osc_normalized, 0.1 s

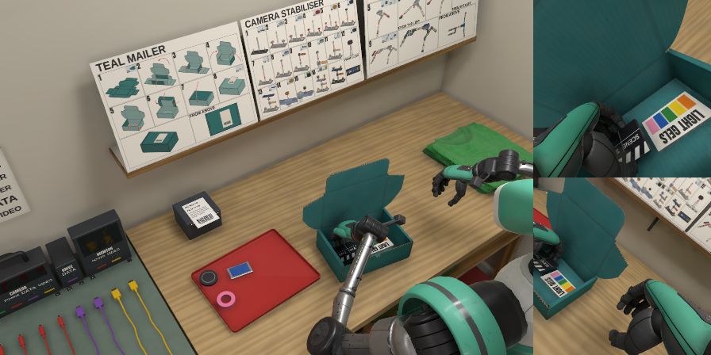R 476 -214 1017, 6 11 -99, 96 27 9, 33, tips 15 23 125, 21 71 126, 4 71 125, -13 72 122, -27 74 109. L 522 61 875, 0 0 -100, -100 1 0, 54, tips 14 -11 124, 21 -79 125, 4 -80 126, -12 -77 122, -27 -91 109. Base. Camera -273 661 2019, 69 -29 -66, -40 -92 -2

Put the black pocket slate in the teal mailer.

[0.000, 0.000, 0.000, 0.000, 0.000, 0.000, 0.30, 0.000, 0.000, 0.000, 0.000, 0.000, 0.000, 0.000, 0.000, 0.000, 0.000, 0.000, 0.000, 0.000, 0.000, 0.000, 0.000, 0.000, 0.000, 0.000, 0.000, 0.000, 0.19, 0.000, 0.000, 0.000, 0.000, 0.000, 0.000, 0.000, 0.000, 0.000, 0.000, 0.000, 0.000, 0.000, 0.000, 0.000, 0.000, 0.000, 0.000]
